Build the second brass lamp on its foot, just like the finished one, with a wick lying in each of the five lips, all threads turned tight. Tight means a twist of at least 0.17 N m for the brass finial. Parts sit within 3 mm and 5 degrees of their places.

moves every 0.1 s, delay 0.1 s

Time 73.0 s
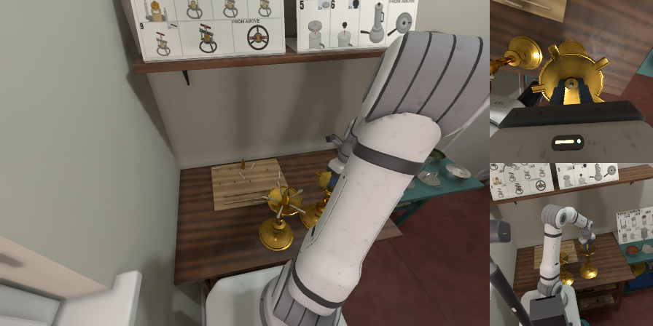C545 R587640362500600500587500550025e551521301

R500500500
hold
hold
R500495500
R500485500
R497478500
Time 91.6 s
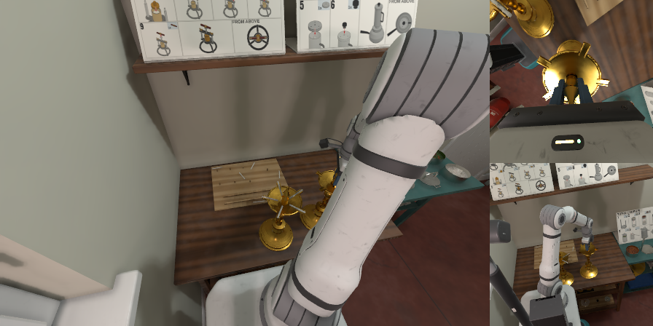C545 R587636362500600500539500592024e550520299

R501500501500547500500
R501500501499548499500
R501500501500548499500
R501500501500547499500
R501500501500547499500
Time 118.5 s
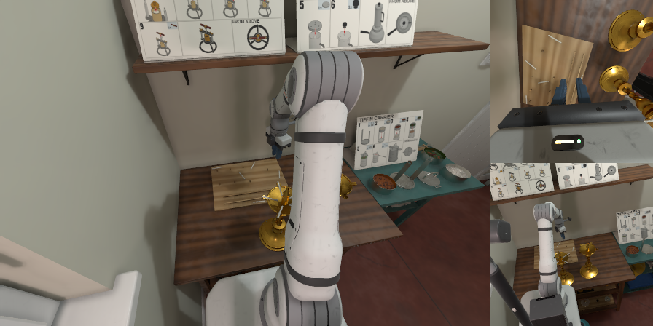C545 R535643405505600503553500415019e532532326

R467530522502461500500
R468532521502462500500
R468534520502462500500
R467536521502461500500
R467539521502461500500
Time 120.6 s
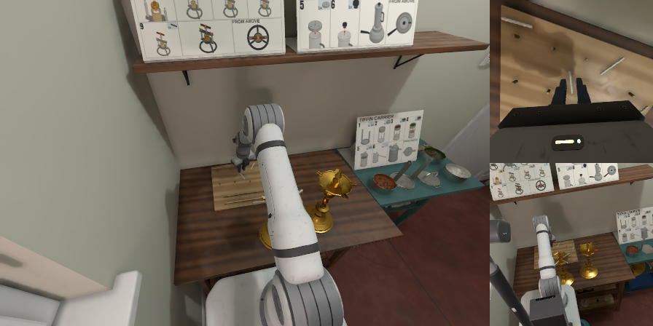C545 R497694429493599510584500554019e515571357

R498517501
R499511501
R500504500
hold
R500501500500500500481
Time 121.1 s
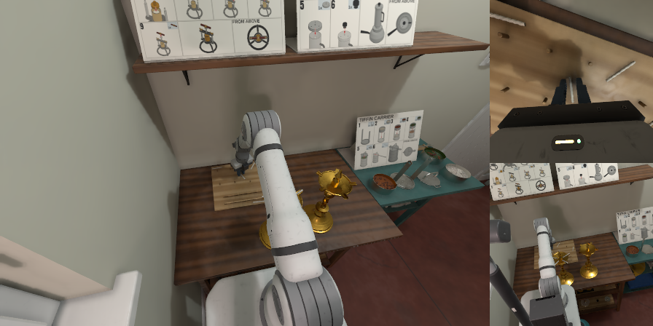C545 R497701429493599510584500554019e514576359

hold
hold
hold
hold
hold
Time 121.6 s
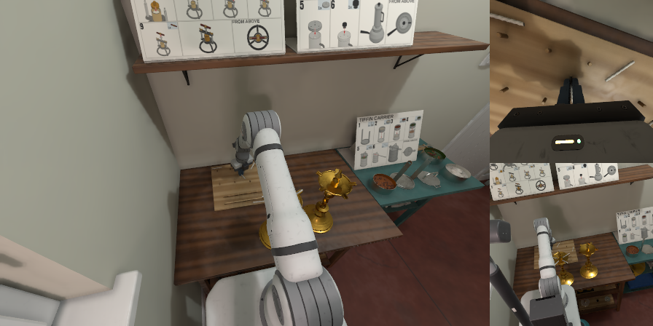C545 R497701430493599511584500554004e514576360

hold
hold
R500491499500501500500
R502480498500502500500
R508464492499507499500
R515453486498512499500
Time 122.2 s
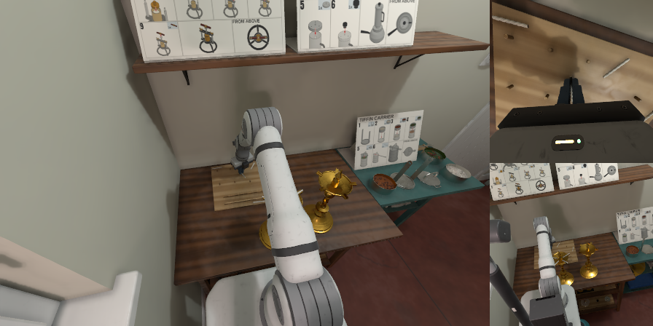C545 R497696429494599511586500552004e514573358

R521448479497516499500
R526449474497518499500
R530451470497520499500
R533453468496521499500
R534456466496522499500
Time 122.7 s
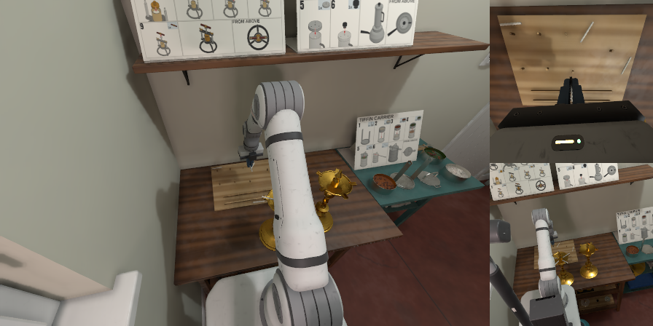C545 R510670416498600508598500522004e521551345

R535458465496522499500
R536460463496523500500
R538462462496523500500
R539464462495523500500
R540466461495524501500
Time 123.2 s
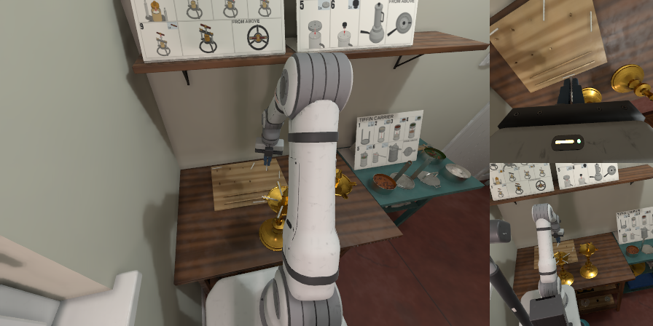C545 R529648397500600502598501481004e530532326

R541469460496524501500
R542471460496524501500
R543474459496524501500
R544478459496524502500
R546483459497523502500
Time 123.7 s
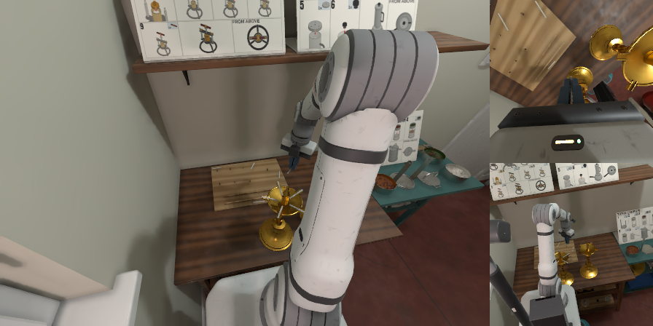C545 R551633376496600496581501441004e539521305

R546488460497522502500
R544496464497521502500
R540504471497518502500
R530509483498514501500
R518512492499509500500
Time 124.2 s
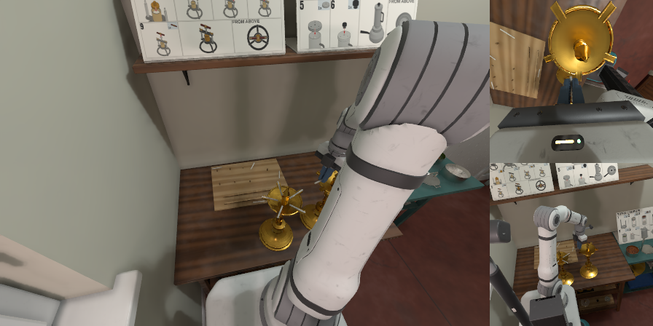C545 R574630358490599494554501416004e545518293

R508509498499505500500
R503504499
hold
hold
hold
hold
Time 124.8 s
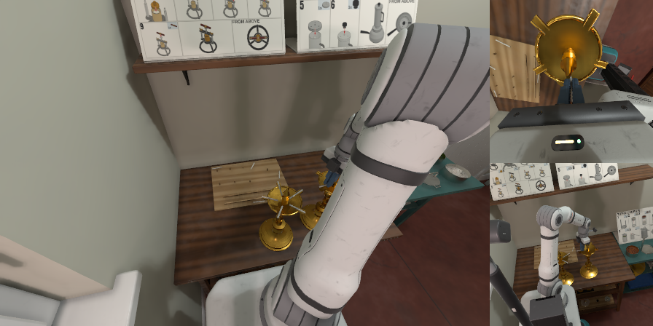C545 R577633356489599494549500413004e547519295

R504505502
R507509503
R507512503
R504512502
R501508501
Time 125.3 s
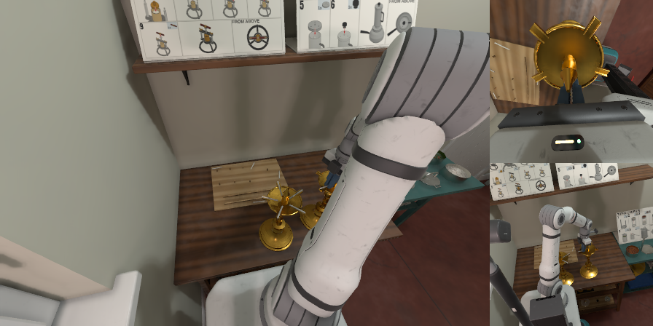C545 R579637357489599494549500413004e549520298

R500504500500500500510
hold
hold
hold
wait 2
R498490499
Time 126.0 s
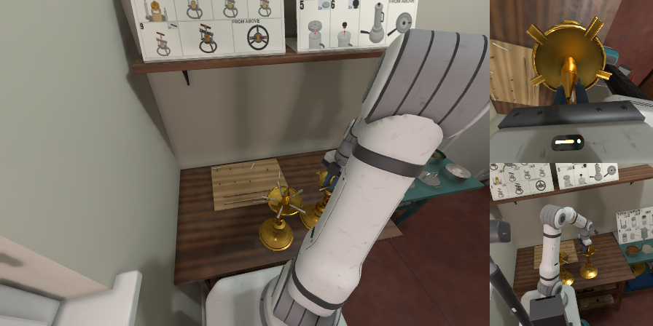C545 R579639358489599494549500413014e550520299

R495481499501499499500
R487477504501496499500
R477480511501492498505
R467488526501488497500
R460496538502485497500
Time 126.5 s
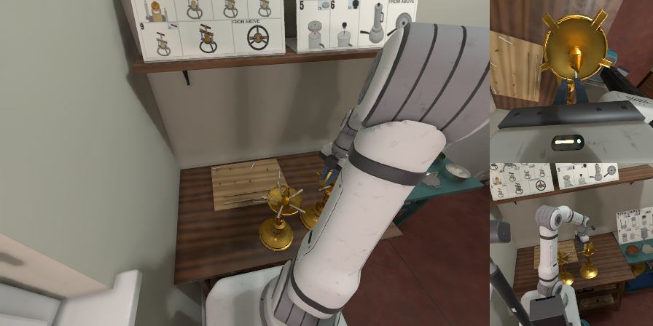C545 R574631360491599495554500416014e545518295

R461508547503483497500
R465519551504482497500
R471529552504482498500
R477535553504482498500
R485541552504482498500
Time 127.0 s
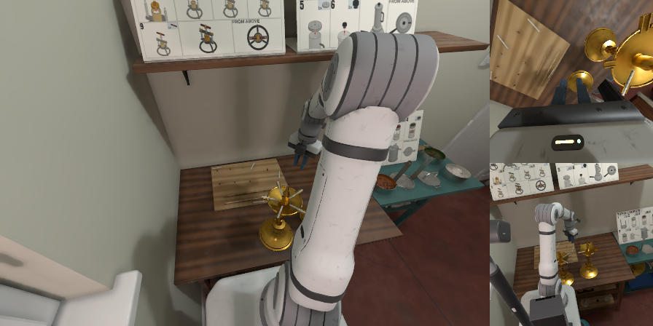C545 R555636383498600498577500436019e541523310

R489544551505482498500
R493547549505483498500
R497549547505483498500
R501552545505484499500
R503553543505485499500
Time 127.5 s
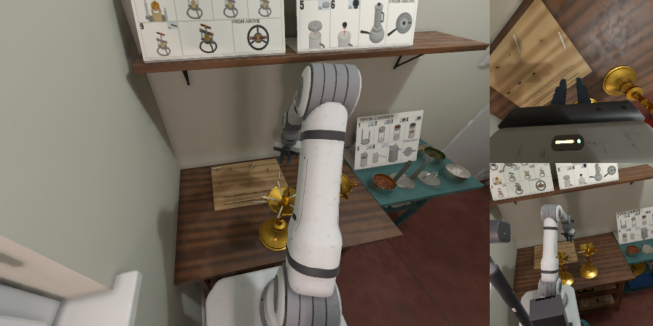C545 R549659409502600504593500463019e540540336

R506553540504486499500
R507551535504488499500
R507541525504491500500
R506528515503493500500
R504515507
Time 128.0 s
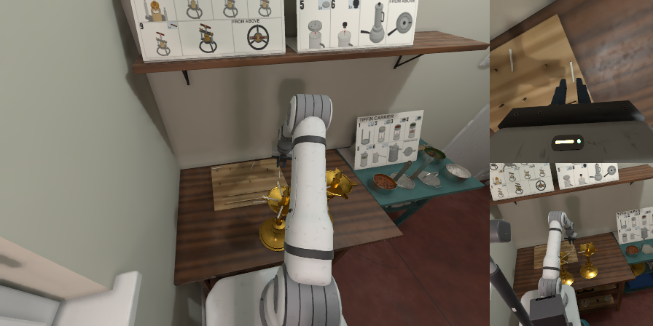C545 R551684427502599510599500485019e542563354

hold
hold
hold
R500500500
R500502500
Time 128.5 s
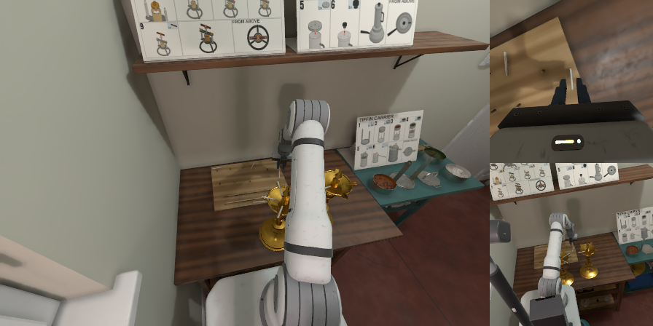C545 R552689430501599512599500489019e543567356

R500507501
R500513502
R500518503
R500520503
R500520502500499500500
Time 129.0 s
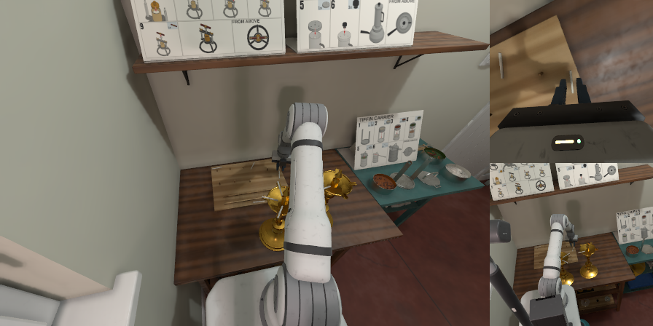C545 R552694431501599512599500489019e543570358

R500517502
R500511501
R501504501
hold
R500501500500500500481
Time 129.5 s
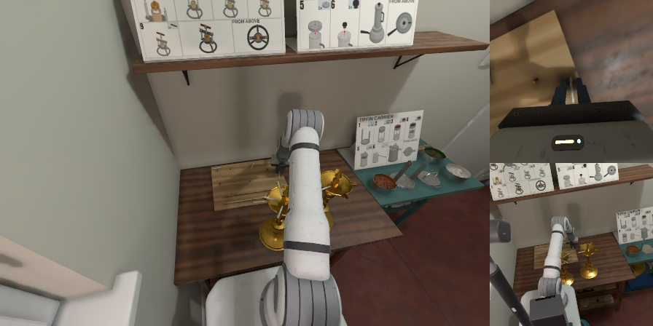C545 R552701432501599512599500490019e544576361

hold
hold
hold
hold
hold
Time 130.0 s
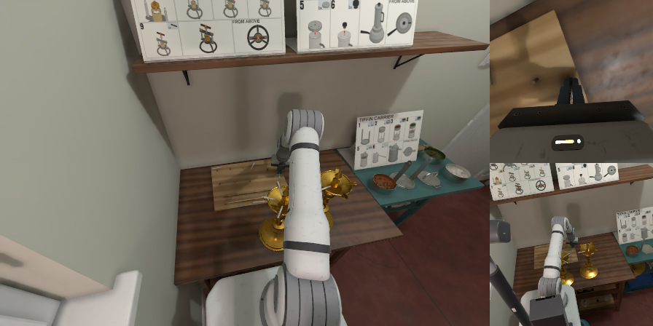C545 R552701432501599512599500490004e543576361

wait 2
R500492499
R499482496
R494469488499499500500
R489460478498498500500
R486452470498497500500
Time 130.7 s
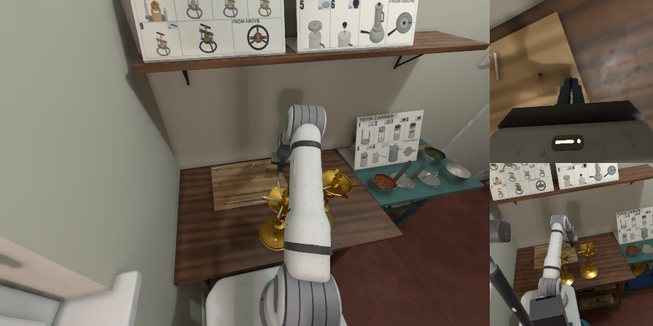C545 R551695430501599512600500490004e543570358

R485449464497497500500
R486448460496497501500
R488449459496496501500
R491450458496496500500
R494450456496496500500
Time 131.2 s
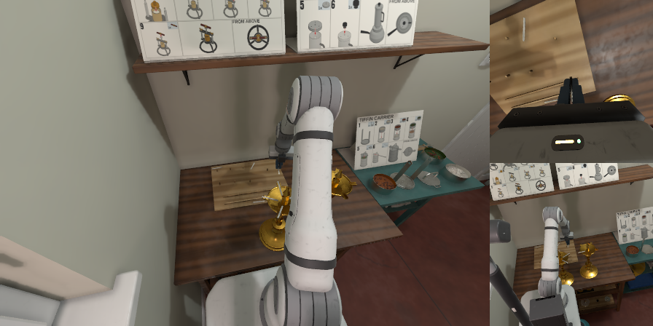C545 R544671414500600508600500495004e538545340

R498451455496496500500
R502452453496496500500
R507454452496496500500
R512456451495496500500
R519460451495496500500
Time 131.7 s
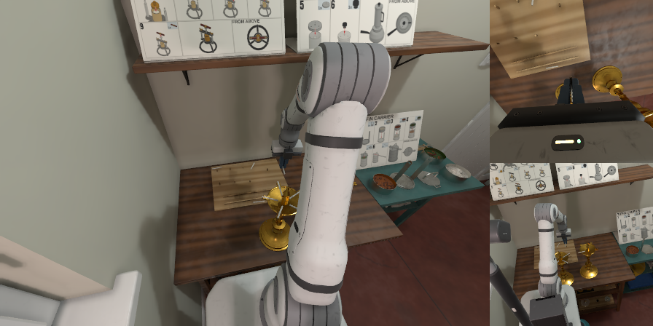C545 R543643388500600502600500504004e537525314

R527465451495496500500
R536473453495495500500
R544481456495495499500
R551491462496496499500
R556499467496496499500
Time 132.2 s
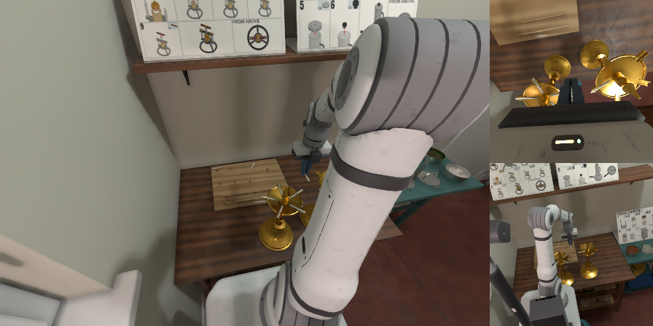C545 R559627363500600495599500512004e539517291

R558509475496496499500
R555516482496496499500
R542517491497497499500
R527514497498498499500
R513509499
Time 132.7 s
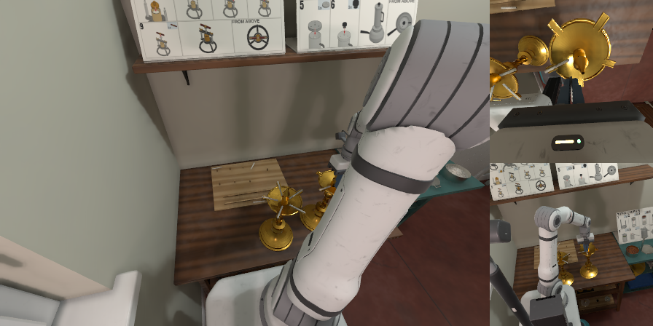C545 R586631351501599489598501518004e547518292

R505504500
hold
hold
hold
R501504504
R501509508
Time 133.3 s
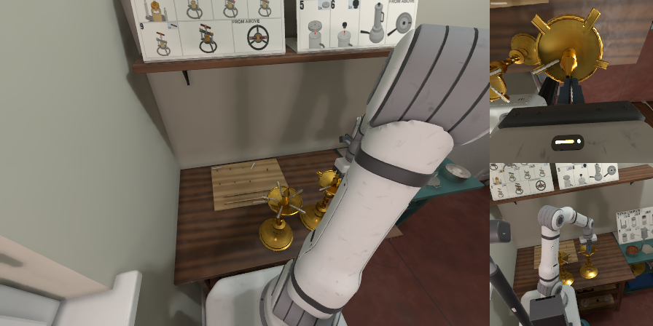C545 R589633351502599488598500519004e549519295

R501513508500499500500
R500513505
R500508502
R500504500500500500510
hold
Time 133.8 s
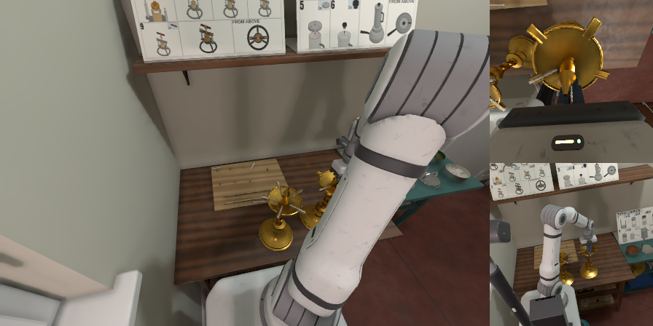C545 R590638354502599488598500520004e551521299

hold
R500504500501500500500
hold
hold
hold
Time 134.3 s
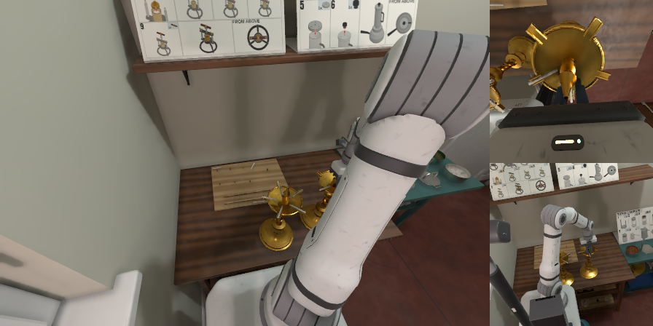C545 R590639354503599488598500520014e551521300

hold
R501489497
R502476495500499500500
R502459496500495500500
R502448500500491500496
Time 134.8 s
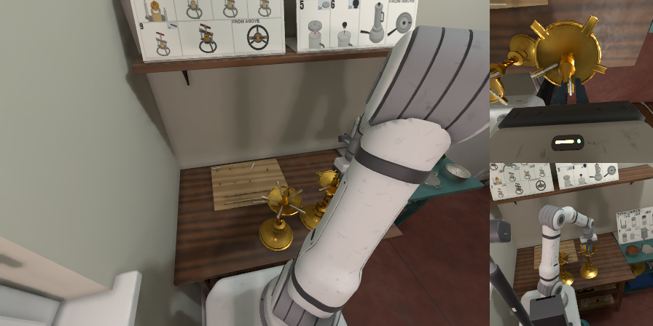C545 R590632352503599488598500522014e550519296

R499448510499488500500
R494456520499487500500
R487468534500485500500
R481479544500483500500
R473491550500481500500
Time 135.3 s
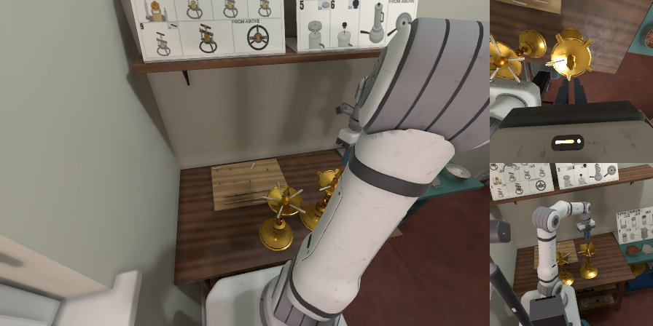C545 R587609363506599489590500544010e544517290

R468503551500479501500
R462516545500477501500
R459527537501476500500
R458538528501477500500
R458545520501478501500
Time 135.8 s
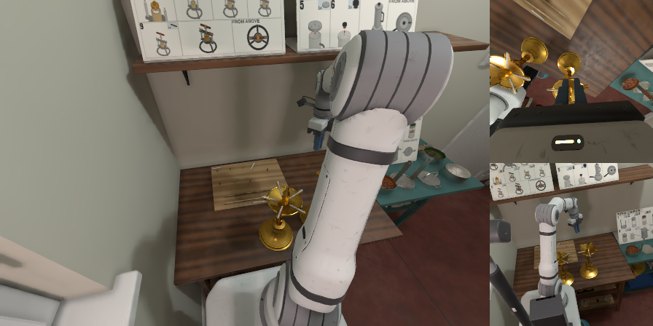C545 R568616386510599492565500576010e542521305

R459551513500479501500
R460553508501479500500
R461554504501481500500
R462555501500482501500
R464556499500483501500
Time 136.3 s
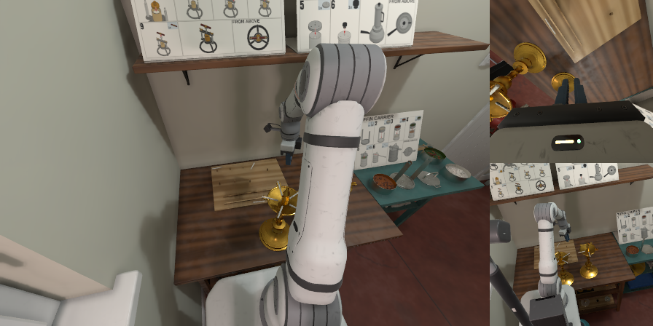C545 R547643391512599496533500594010e536527318

R465556498501483500500
R465555495501483500500
R466555491500484500500
R471556488500485501500
R476553486500486501500
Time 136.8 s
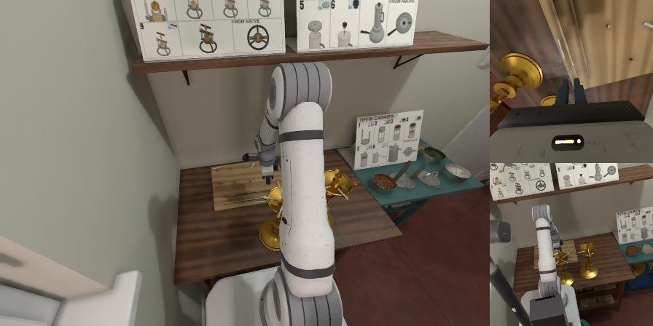C545 R528673389513599499502500600010e527538333

R484541488500490501500
R491527491501494501500
R497514495501497500500
hold
hold
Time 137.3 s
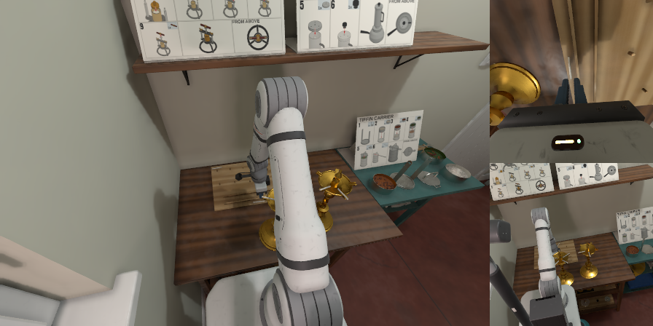C545 R522690384512599502489500599010e521547342

R500500500
hold
hold
R501508499
R502517498
R503521499
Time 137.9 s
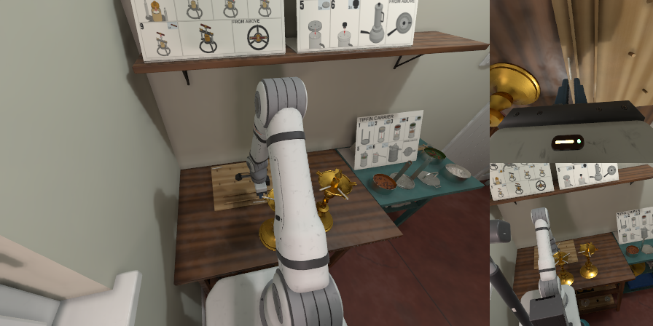C545 R522691384512599502489500599010e521548343

R502518500
R502511499
hold
R500501500
R500500500
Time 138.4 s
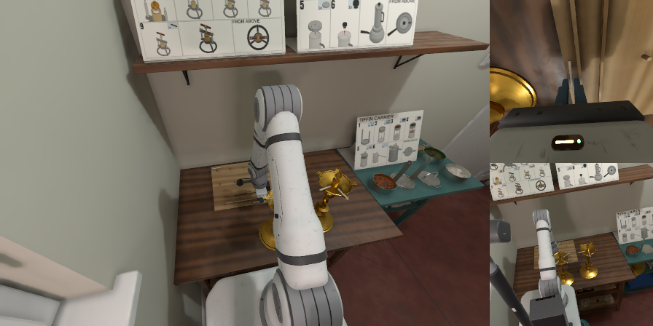C545 R523698384512599502489500599010e521554348

hold
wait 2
R501504500
R501508499
R501507499
R500503500
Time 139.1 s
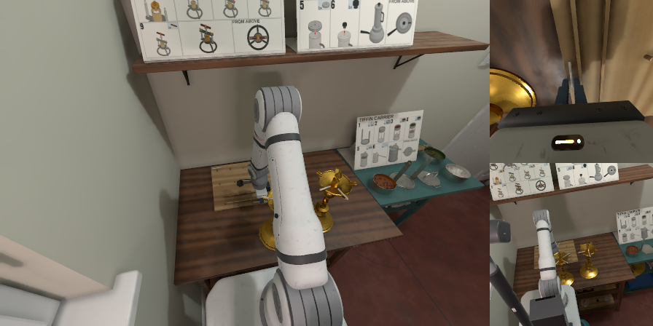C545 R523700384512599502489500599010e521555349

R500500500500500501500
R500500500
hold
R500500500500500500490
hold
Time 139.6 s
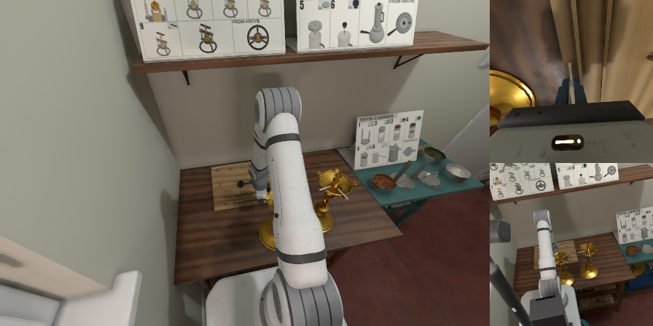C545 R523701383512599502489500599010e521556349

hold
hold
hold
hold
R501492500
R502482501500501500500
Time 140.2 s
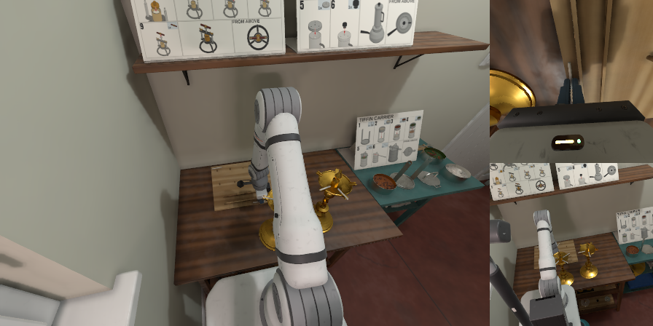C545 R523701383512599501489500599004e521556349

R507470505500505501500
R514462509499508502500
R522454512499510503500
R526450512500512503500
R529448510500513504500
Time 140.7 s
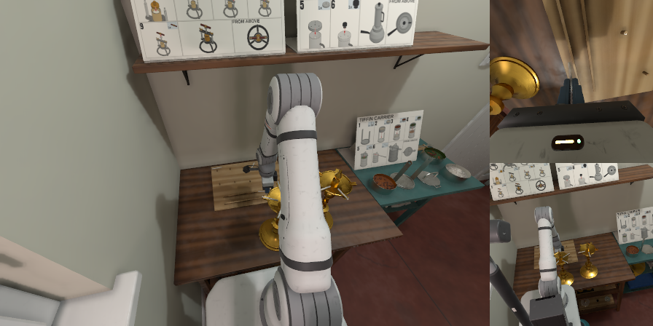C545 R531682388508600500501500600004e527545341

R531449509500514504500
R532449507500515504500
R533450503501515504500
R535451498501516504500
R536452494501516504500
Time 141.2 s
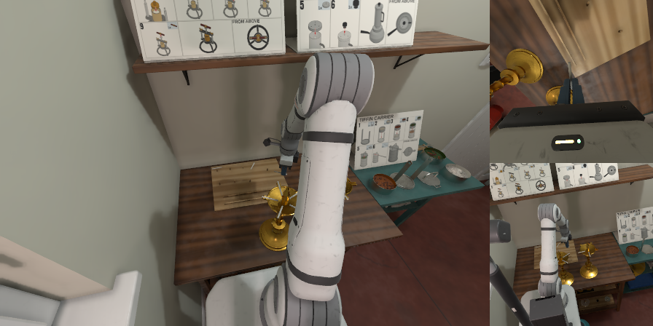C545 R547654391500600500528500596004e538532326

R537455489501516504500
R538458484502516504500
R539464476502516504500
R538471471502516503500
R533484469501513503500
